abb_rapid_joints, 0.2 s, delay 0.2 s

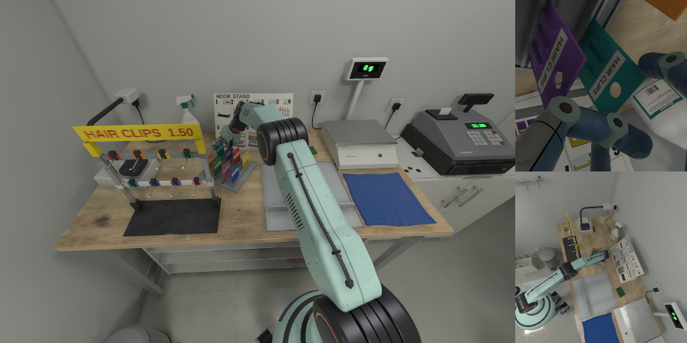R joints 13 57 49 33 48 -63, 770 -79 103, 47 29 -83, 71 45 55, 59, tips 0 29 102, 36 20 147, -36 20 147. Torso joints 303. Base. Camera 40 167 678, 60 -37 -71, -52 -85 0
MoveAbsJ [12.9,57.2,49.1,33.2,47.7,-63.1], vmax, fine, tool0;
g_MoveTo 58.5;
Set_thumb [0.0,28.8,102.2];
Set_index [36.4,20.3,146.9];
Set_middle [-36.1,19.9,147.1];
Set_torso [302.5];
Set_base [0.0,0.0,0.0];

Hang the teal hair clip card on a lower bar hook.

MoveAbsJ [12.7,47.2,58.4,31.5,46.5,-58.4], vmax, fine, tool0;
g_MoveTo 43.4;
Set_thumb [0.0,28.8,102.3];
Set_index [31.6,19.5,146.2];
Set_middle [-32.0,19.1,146.4];
Set_base [0.1,0.2,0.0];
